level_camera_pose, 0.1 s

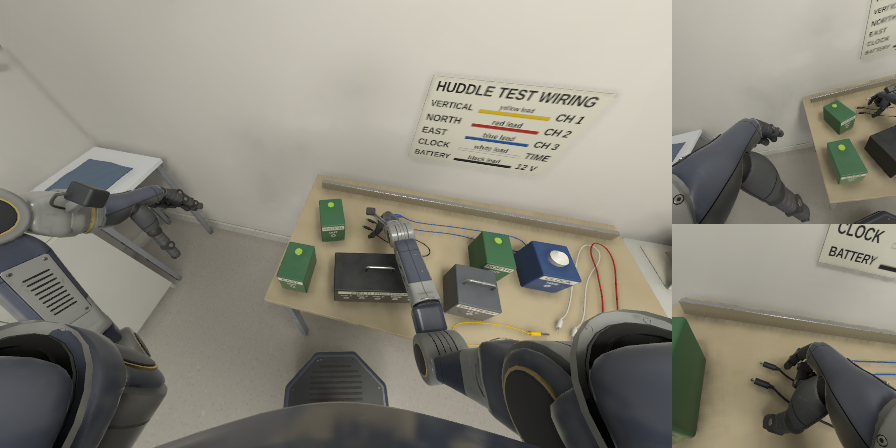R 154 715 495, -36 91 22, 51 0 86, 49, tips 15 3 125, 16 90 125, 6 43 75, -10 40 66, -22 39 60. L -308 376 261, 34 94 1, 1 0 -100, 96, tips 15 12 123, 21 -106 124, 4 -106 125, -13 -107 122, -28 -104 102. Base. Camera 766, 0 81 58, 100 0 0
R539679374464591522551500586049t500500500i500500500m500500500r500500500l500500500 L423594315534594501501500400096t500500500i500500500m500500500r500500500l500500500 B500500500

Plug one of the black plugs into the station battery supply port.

R537680374463591521551501586049t500500499
